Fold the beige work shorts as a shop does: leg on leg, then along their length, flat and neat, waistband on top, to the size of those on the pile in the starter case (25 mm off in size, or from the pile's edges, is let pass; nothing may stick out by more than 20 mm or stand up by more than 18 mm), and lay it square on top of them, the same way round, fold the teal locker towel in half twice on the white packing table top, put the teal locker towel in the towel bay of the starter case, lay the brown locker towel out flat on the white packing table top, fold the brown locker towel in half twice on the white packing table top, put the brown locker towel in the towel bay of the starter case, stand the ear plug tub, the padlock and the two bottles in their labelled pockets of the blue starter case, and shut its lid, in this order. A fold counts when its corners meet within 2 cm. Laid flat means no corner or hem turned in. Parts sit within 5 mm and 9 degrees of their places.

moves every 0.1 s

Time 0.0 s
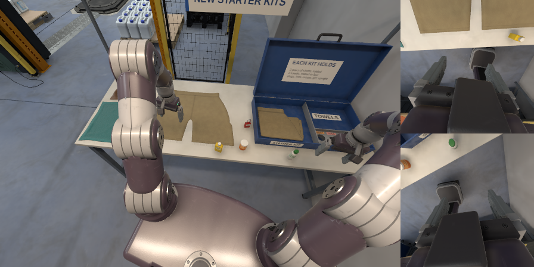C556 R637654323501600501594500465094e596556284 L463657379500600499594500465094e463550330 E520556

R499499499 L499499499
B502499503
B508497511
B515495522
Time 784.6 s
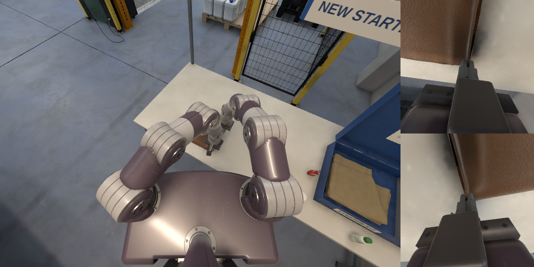C562 R536729376500600500415500553005e539614337 L517730344500600500585500447004e499609322 E500562

R497493500 L498493500
R498496500 L498496500
R499498500
hold
hold
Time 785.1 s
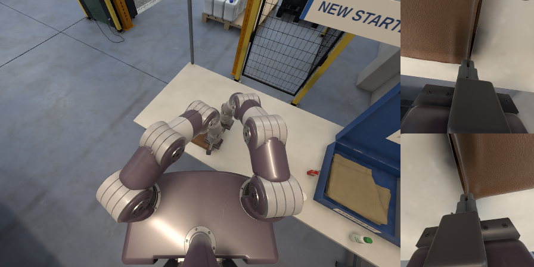C562 R535728377500600500415500553005e539613337 L517728344500600500585500447004e499607322 E500562

R496494501500500499500 L496494501499500499500
R493488504500500498500 L492489503
R489484506499500498500 L488485505499500499500
R486484507499500498500 L486484506499500499500
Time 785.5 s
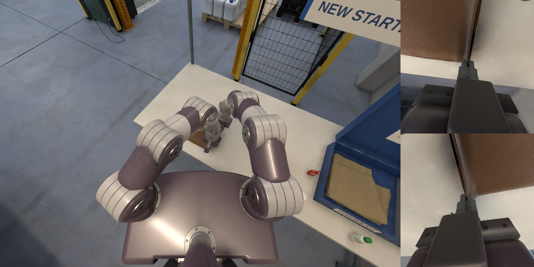C562 R533724379502600499415502553005e536610337 L514724346502600499585498447004e496603324 E500562

R484485508498500498500 L483485508498500498500
R483486510498500497500 L482487509498500498500
R482488510499500497500 L481489510499500498500
R482490510499500498500 L481490510499500498500
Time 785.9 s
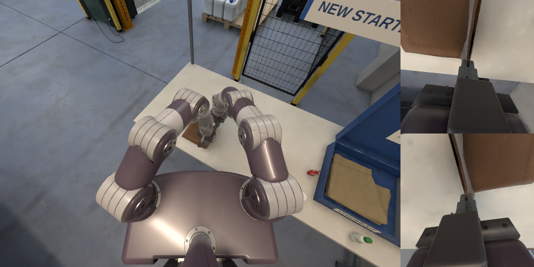C562 R525718383505600497415506553005e531610337 L507719351506600497585494447004e489597327 E500562

R484493508499500498500 L483492508
R488495507 L487495506499500499500
R493497504500500499500 L493497503
R498498501
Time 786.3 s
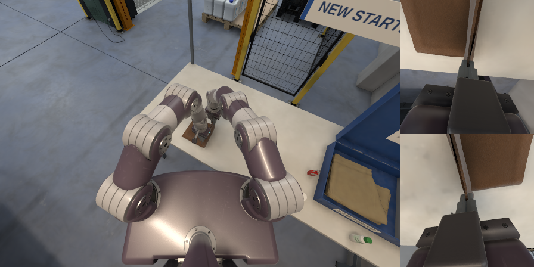C562 R520716386507600495415509553005e528613338 L502717354508600496585491447004e484596329 E500562

hold
L500500498
hold
hold
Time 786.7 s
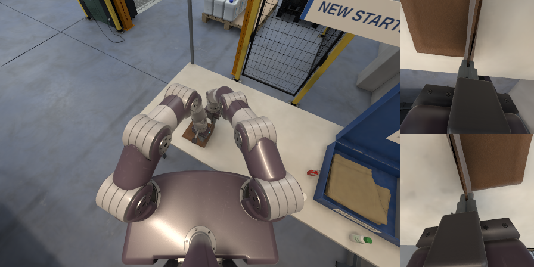C562 R520716386507600495415509553005e528613338 L502717354507600496585492447004e484596330 E500562

R501499498 L501499498 B501501500
R503499497 L502499497 B502502500
R504499497 L503499496 B503503500
R504499496 L504499495 B503505500
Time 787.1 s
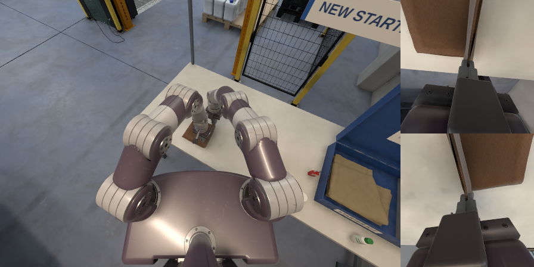C562 R521716385507600495415509552005e528612338 L503717353507600496585492447004e485596329 E500562

R505499495 L504499495 B504506500
R505499494 L505499494 B505506500
R506498494 L506499493 B505506501
R508499493 L508500493 B505507501
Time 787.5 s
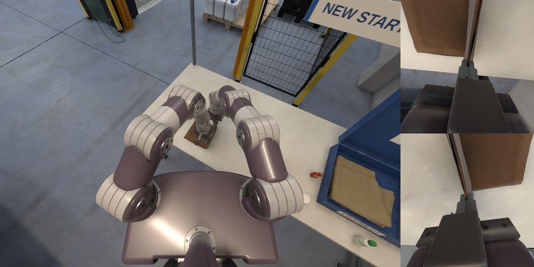C562 R524716383507600495415509553005e530609337 L506717351507600496585492447004e488595327 E500562

R509499492 L509499492 B506508500
R509499492 L509499491 B507509500
R510499492 L509499491 B508510500
R510499491 L509500491 B508511501
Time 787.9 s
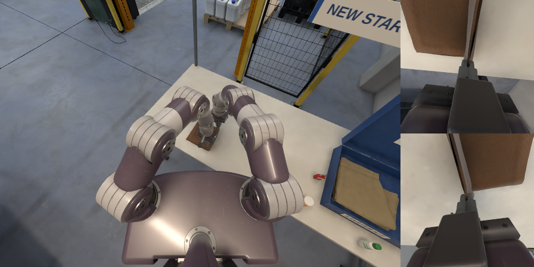C562 R528716380507600495415509553005e532606337 L510717348507600496585492447004e491595326 E500562

R510499491 L510499490 B509511501
R511498490 L511499489 B509511500
R513498489 L512499489 B509512500
R513499489 L512500489 B510512501
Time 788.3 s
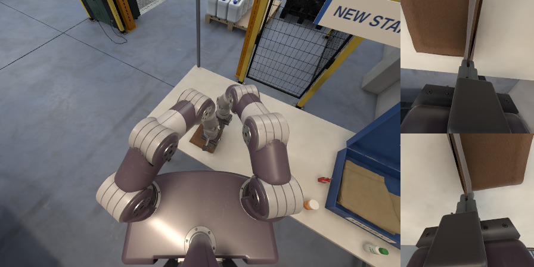C562 R534716375507600495415509553005e535603336 L515717343507600496585492447004e495595323 E500562

R512499489 L512499489 B510512501
R512499489 L513499489 B510513500
R513499489 L513499488 B510513500
R513499488500500500500 L513499488 B510513501
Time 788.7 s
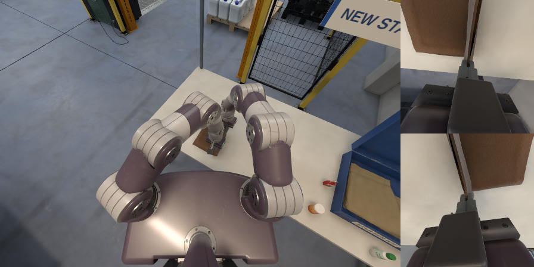C562 R540716371507600495415509553005e539600335 L521717339507600496585492447004e499595319 E500562

R513499488 L513499488 B510514501
R513499489 L513499488 B510514500
R513499489 L512499489499500499500 B511513500
R513499489 L513499489 B511513501
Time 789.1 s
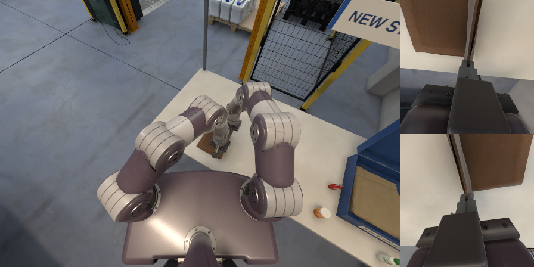C562 R546716366507600496415508553005e543598335 L527717334507600496585491447004e503595316 E500562

R512499489 L513499489 B510513501
R512499489 L512499488 B510513501
R512498489 L511499488 B510512500
R511498489 L511499489 B509512500
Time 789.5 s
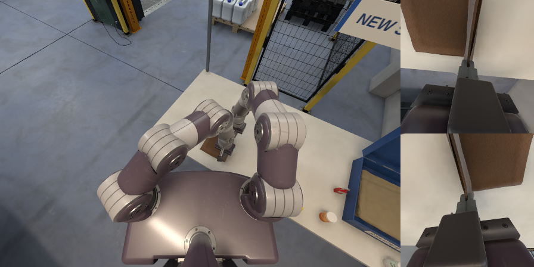C562 R551716362507600495415508553005e547596334 L532717330507600495585491447004e507595313 E500562

R511499490 L511499490 B509512501
R511499490 L510499490 B508511501
R510499491 L510499491 B508510500
R509499492 L510499491 B508510500
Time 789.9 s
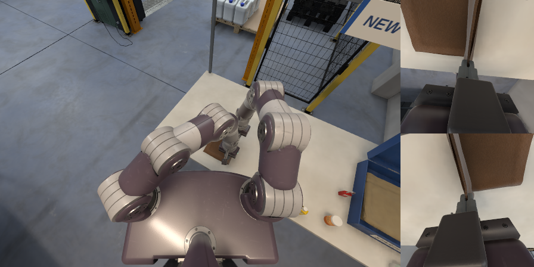C562 R556716358507600495415508553005e550595333 L537717326507600495585491447004e510596310 E500562

R509499492500501500500 L509499491500501500500 B507509500
R507499493 L507499492 B506508501
R507499493 L507499493 B506508501
R506499493 L506499493 B506507500
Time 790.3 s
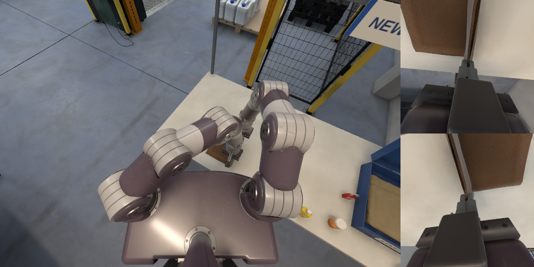C562 R560716355507600495416508553005e553594332 L541717323507600496584492447004e512596307 E500562

R505498494 L505499494 B505506500
R505499496 L504499495 B504505500
R504499496 L504499495 B503504500
R503499496 L503499496 B503504500
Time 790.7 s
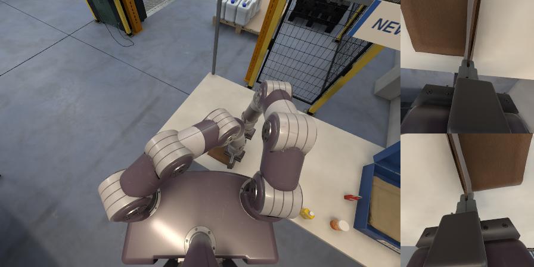C562 R562716353507600495416508553005e554593331 L543717321507600496584492447004e513597306 E500562

L502499497
R500499498 L500499498 B501501500
hold
hold
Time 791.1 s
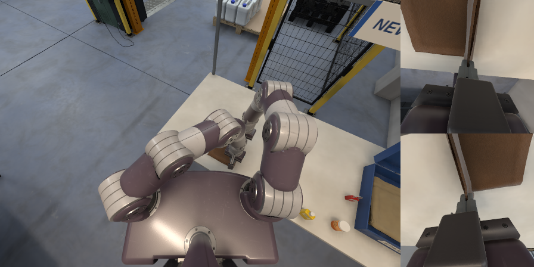C562 R562716353507600495416508553005e555593331 L544717321507600495584492447004e513597306 E500562

hold
hold
R495499502500500499500 L495499502
R491499504 L491500504499500499500
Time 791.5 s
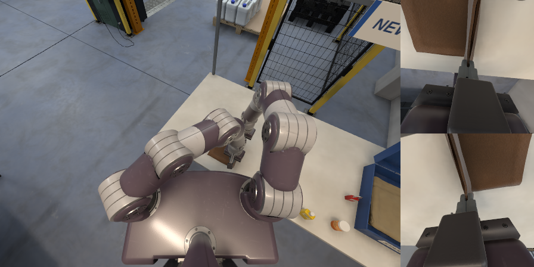C562 R561716354508600495416509553005e554593332 L542717322507600495584491446004e512597306 E500562

R489500507499500498500 L488500506499500498500
R487501508499500498500 L486500507499500498500
R485501508499500497500 L485502508498500498500
R485501509499500497500 L485502509498500497500
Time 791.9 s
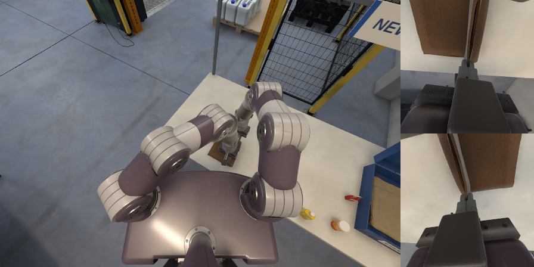C562 R555717357511599493416513553005e548595333 L537717325511599493584487447004e509597310 E500562

R485502510499500497500 L483503509499500497500
R484504509499500497500 L483504509499500497500
R483505510499500497500 L483506509498500497500
R483507509499500497500 L483508508498500497500
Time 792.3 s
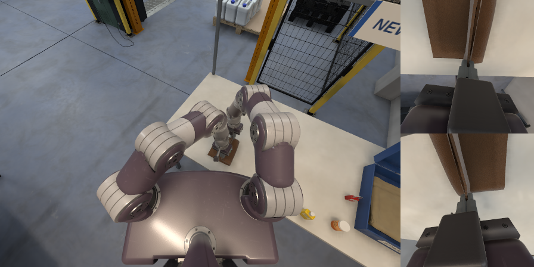C562 R549719362515598490417518553005e542600335 L530720330515598491583482447004e502599315 E500562

R484509509499500497500 L483509508498500497500
R485510508499500497500 L484510508498500497500
R486510507499500497500 L485511507498500497500
R487510507499500497500 L486510507499500497500
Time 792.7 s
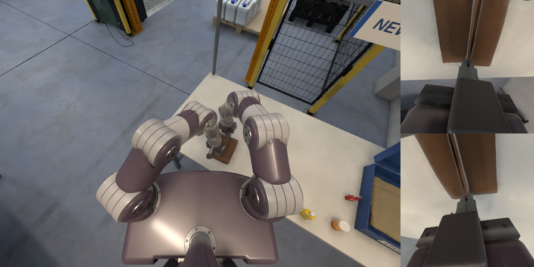C562 R542724365520597488418523553005e536608336 L524725333519597488582477448004e496604319 E500562

R487509506498500498500 L487509506499500498500
R489508505499500498500 L488508504498499498500
R491507504499499498500 L490507503498500498500
R493505504499499498500 L492505503499500498500
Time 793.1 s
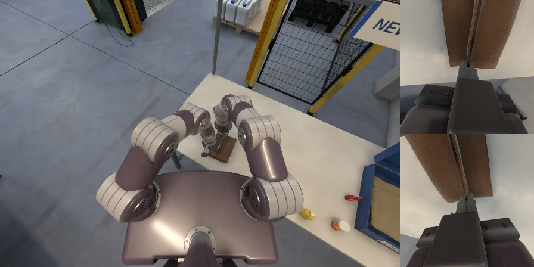C562 R538728368522596485419527551005e532615336 L519729336522596485581473448004e491608321 E500562

R495502502 L495503501
R498500500501500499500 L498500499500500499500
hold
hold
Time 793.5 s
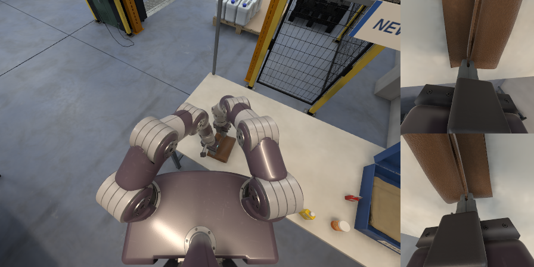C562 R537728368523596486419527552005e531617336 L518729336524596486581472449004e490609322 E500562

R502496498500499501500 L501496497500499501500
R503492496501499501500 L503492496500499502500
R504489495501498502500 L505489494501499502500
R505487495501497502500 L506488493501498502500
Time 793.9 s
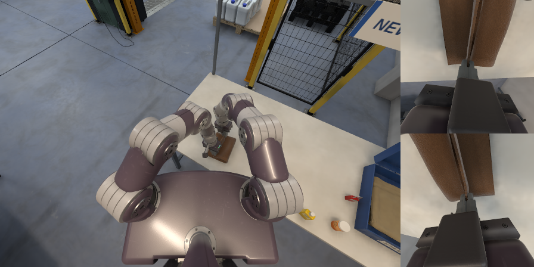C562 R539725367521597487417525550005e532612336 L520726335521597487583475450004e492606320 E500562

R506486494502497503500 L507487493501497503500
R507485494502497503500 L508486493501497503500
R508484494502497503500 L509485492501497503500
R508484495502497504500 L510485492501497503500
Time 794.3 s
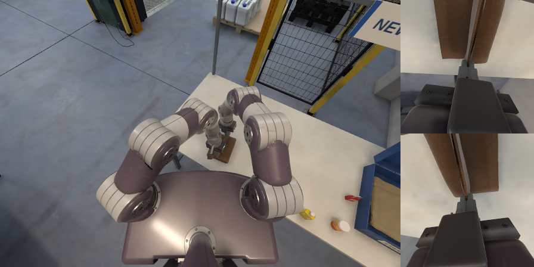C562 R542719365517598492414519547005e536603335 L524720332517598490586480453004e496599318 E500562

R509484495502497504500 L513486492502497504500
R511485495502497505500 L514487492502497505500
R511485496502496505500 L514487493502497505500
R510485497502497505500 L514487494502497504500
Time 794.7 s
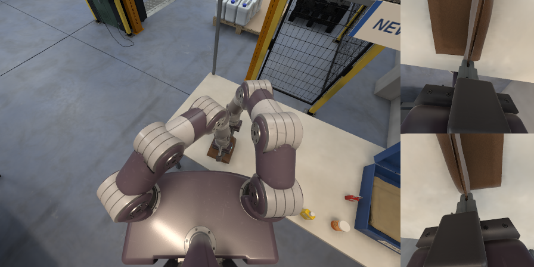C562 R546712364510599495410511543005e541594334 L530714330511599495589488456004e503593314 E500562

R508485497502498504500 L511487494501497504500
R506484497 L508487495501498504500
R505484497501500501500 L506486496501499503500
R504486497501500502500 L504486496501500502500
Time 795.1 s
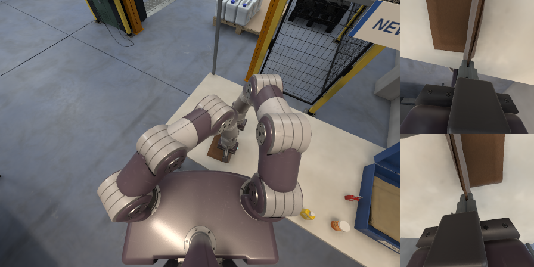C562 R549706362506600498410507542005e545588332 L534708328506600497590493458004e507588311 E500562

R503488498 L503487497
R502489498 L502490497500500501500
L501494498
hold
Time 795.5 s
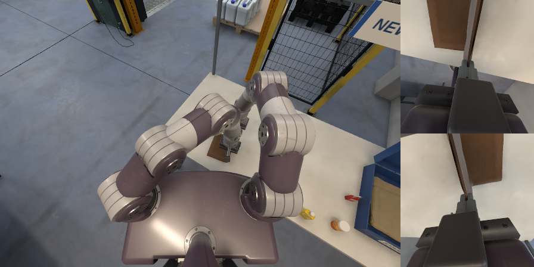C562 R550703362505600498410506542005e546584331 L535705328505600497590494458004e508585309 E500562

hold
hold
hold
R497501500 L497502500
R496505501 L495504501
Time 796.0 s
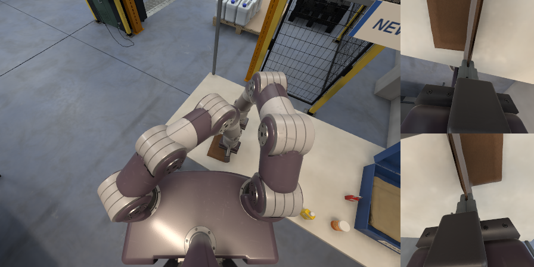C562 R550704362506600497410506542005e546584331 L535706328505600497590494458004e508585310 E500562

R494507502500499499500 L494506502500499499500
R493508503500499498500 L493507502499499498500
R492508503500499498500 L491507502499499498500
R491507504500499498500 L490506503499499498500
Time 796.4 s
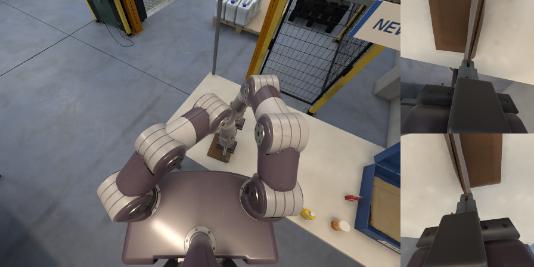C562 R547708364508600496409509541005e543589333 L532709329508600496591491459004e506588312 E500562

R490507504500500498500 L489506503499500498500
R489506504500500498500 L489506503499500498500
R489505504499499498500 L490505504499499498500
R489504504499499498500 L490503503499499498500
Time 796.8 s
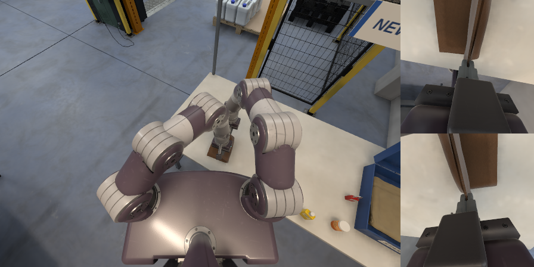C562 R543711366511599495409512541005e539593334 L528712331511599494591488459004e503590315 E500562

R490503504500500498500 L491502502500500498500
R492501503 L493502502500500499500
R495500501 L495501500
hold
